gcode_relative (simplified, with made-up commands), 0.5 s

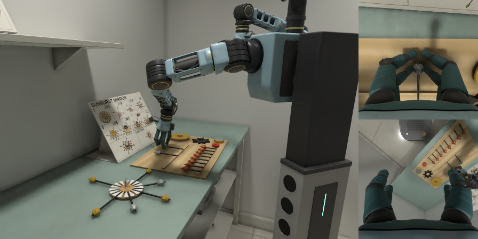R 323 40 443, 0 0 -100, 0 100 0, 112, tips 19 -66 131, 19 66 131, -19 66 131, -19 -66 131. L 476 376 34, 12 13 -98, 74 -67 0, 7, tips 18 13 130, 19 -10 129, -19 -16 131, -19 18 131. Base. Camera -693 732 464, 91 -35 -24, -36 -93 1

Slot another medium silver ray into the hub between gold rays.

T2 G91 G1 X-42.5 Y52.6 Z36.2 A0.0 B0.1 C-10.4 S1.1
T2 M100 (thumb) 0.1 2.1 0.8
T2 M100 (index) 0.0 -3.1 1.6
T2 M100 (middle) 0.0 -3.5 1.7
T2 M100 (ring) 0.0 3.7 1.0
